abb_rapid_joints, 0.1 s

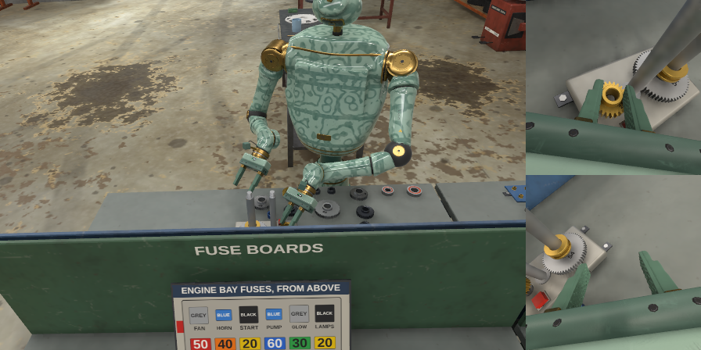R joints -3 23 -28 122 -1 -81 -103, 433 -229 125, 79 -19 -58, -25 -97 -2, 67. L joints 47 15 -87 84 9 -64 -82, 520 -20 77, 78 -25 -57, -29 -96 2, 27. Torso joints 455. Base. Camera 1419 330 1018, -72 -35 -60, -40 92 -5
T_ROB_R: MoveAbsJ [-3.3,22.8,-27.9,121.7,-0.9,-81.3,-102.6], vmax, fine, tool0;
T_ROB_R: g_MoveTo 67.4;
T_ROB_L: MoveAbsJ [47.3,14.5,-86.5,84.0,8.7,-64.0,-82.0], vmax, fine, tool0;
T_ROB_L: g_MoveTo 27.5;
Set_torso [454.6];
Set_base [0.0,0.0,0.0];

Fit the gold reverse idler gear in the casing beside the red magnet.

T_ROB_L: MoveAbsJ [46.8,14.1,-86.9,82.4,7.3,-62.7,-81.5], vmax, fine, tool0;
T_ROB_L: g_MoveTo 0.0;
Set_base [0.1,-0.1,0.0];
